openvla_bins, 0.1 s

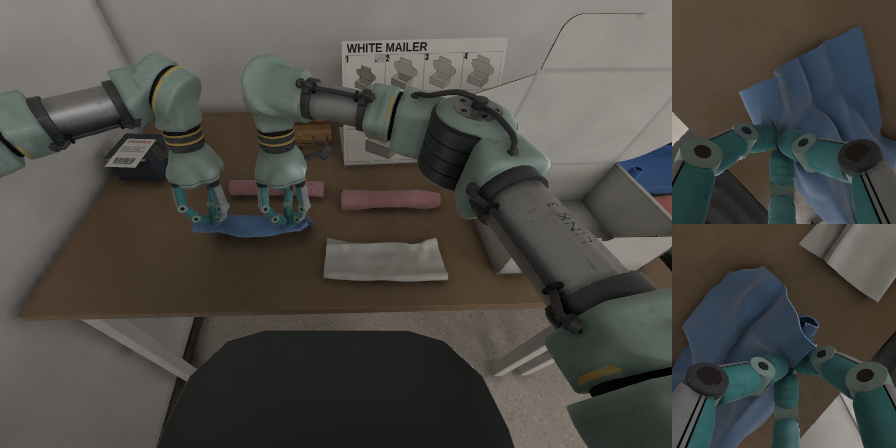R -96 -17 586, 0 76 65, 0 65 -76, 5, tips 0 -5 145, 11 8 147, -10 8 147. L -246 -17 585, 0 76 65, 0 -65 76, 4, tips 0 5 145, 10 -8 147, -10 -8 147. Base. Head 0 50. Camera 533, 0 -64 -77

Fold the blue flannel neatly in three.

128 132 126 126 128 128 0 128 128 128 128 128 128 128 128 128 128 132 126 126 128 128 0 128 128 128 128 128 128 128 128 128 128 128 128 128 128
